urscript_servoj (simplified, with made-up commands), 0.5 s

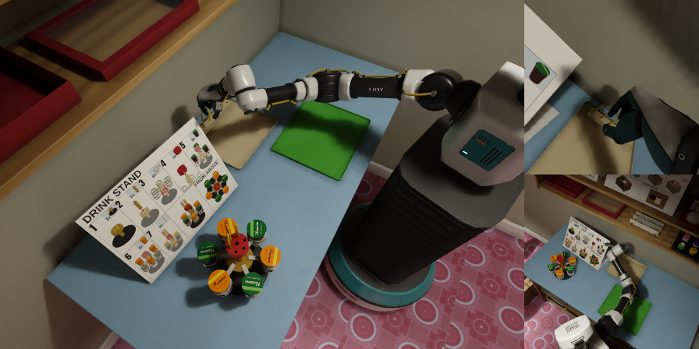R joints 27 64 79 24 -84 55, 436 -716 976, 2 -9 -100, 35 -93 9, 7, tips 15 31 124, 15 63 126, 6 44 75, -10 40 66, -21 39 59. Torso joints 291. Base. Camera 819 -67 1745, -37 -38 -84, -72 69 0
servoj([0.4651, 1.1084, 1.3866, 0.4173, -1.4668, 0.9644])
rq_move(237)
set_thumb([0.015, 0.031, 0.124])
set_index([0.015, 0.063, 0.126])
set_middle([0.006, 0.044, 0.075])
set_ring([-0.010, 0.040, 0.066])
set_little([-0.021, 0.039, 0.059])
set_torso([0.291])
set_base([0.000, 0.000, 0.0000])

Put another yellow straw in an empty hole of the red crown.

servoj([0.6951, 1.0080, 0.9183, 0.3315, -1.1602, 0.6670])
set_index([0.015, 0.062, 0.126])
set_middle([0.006, 0.044, 0.074])
set_base([0.000, 0.000, -0.0001])
